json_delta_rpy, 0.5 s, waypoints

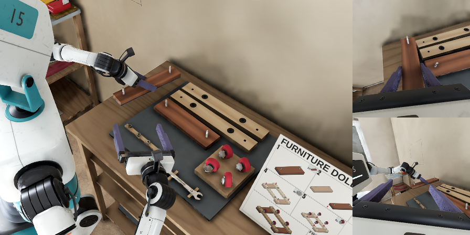R 352 -68 255, 15 99 -7, 94 -16 -29, 128. L 528 283 97, 67 12 -73, 18 -98 0, 62. Base. Camera 130 -770 1076, 31 61 -73, 90 -44 1

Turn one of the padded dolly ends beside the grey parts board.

{"right": {"position": {"x": -0.2, "y": -0.1, "z": 0.0}}, "left": {"position": {"x": 0.9, "y": 23.0, "z": -60.5}, "rotation": {"roll": 0.0, "pitch": 0.0, "yaw": 8.1}, "grip": 0.48}}
